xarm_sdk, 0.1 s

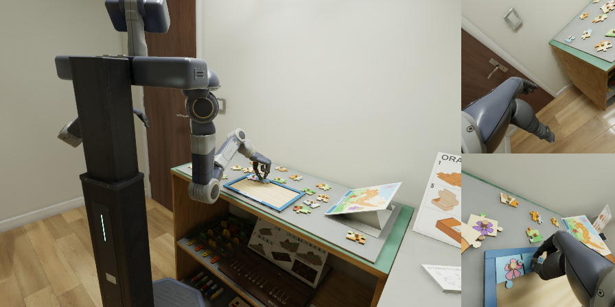R 422 -339 43, 1 -12 -99, 55 -83 11, 0, tips 18 36 123, 18 57 126, 6 45 63, -10 43 55, -22 42 50. L 402 409 193, 3 -2 -100, -91 42 -4, 96, tips 15 12 123, 21 -106 124, 4 -106 125, -13 -107 122, -28 -104 102. Base. Camera -618 -635 518, 86 39 -32, 42 -91 4
right.set_servo_cartesian([422.0, -339.1, 43.4, 174.0, 3.2, 33.4])
right.set_gripper_position(0)
right.move_thumb(17.7, 36.0, 123.4)
right.move_index(17.9, 56.9, 125.6)
right.move_middle(6.2, 44.9, 62.8)
right.move_ring(-10.1, 43.3, 55.5)
right.move_little(-22.0, 42.0, 50.4)
left.set_servo_cartesian([401.6, 409.5, 192.9, -177.9, -0.2, -115.0])
left.set_gripper_position(850)
left.move_thumb(15.0, 12.0, 123.1)
left.move_index(21.1, -105.7, 124.2)
left.move_middle(4.0, -106.2, 125.3)
left.move_ring(-12.5, -106.9, 121.5)
left.move_little(-28.2, -104.4, 102.2)
base.move(0.0, 0.0, 0.0)

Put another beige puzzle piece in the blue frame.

right.set_servo_cartesian([422.4, -339.0, 39.7, 174.0, 2.8, 33.7])
right.set_gripper_position(4)
right.move_thumb(19.1, 51.1, 117.9)
right.move_index(19.3, 40.1, 118.6)
right.move_middle(6.2, 44.9, 62.7)
right.move_ring(-10.2, 43.6, 55.4)
right.move_little(-21.6, 42.0, 50.3)
left.set_servo_cartesian([401.3, 409.6, 193.0, -177.9, -0.2, -115.0])
